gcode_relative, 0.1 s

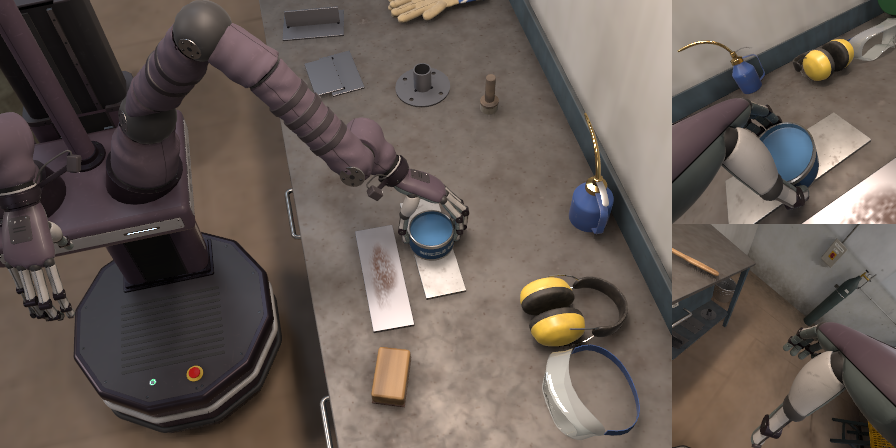R 483 75 1184, 0 0 -100, 100 0 0, 114, tips 15 -24 137, 21 109 141, 4 109 141, -13 110 136, -28 111 118. L 367 708 916, 31 -1 -95, -18 -98 -5, 83, tips 15 4 140, 21 -94 141, 4 -95 141, -13 -90 136, -28 -94 121. Camera 1244 515 2213, -59 1 -81, 17 98 -11

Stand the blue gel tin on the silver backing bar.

T2 G91 G1 X0.2 Y0.4 Z0.9 A0.0 B0.0 C0.0 S88.9
T2 M100 (thumb) -0.1 2.9 0.0
T2 M100 (index) -0.1 -2.3 0.1
T2 M100 (middle) -0.1 -2.3 0.2
T2 M100 (ring) -0.1 -3.1 0.2
T2 M100 (little) 0.0 -2.0 0.0
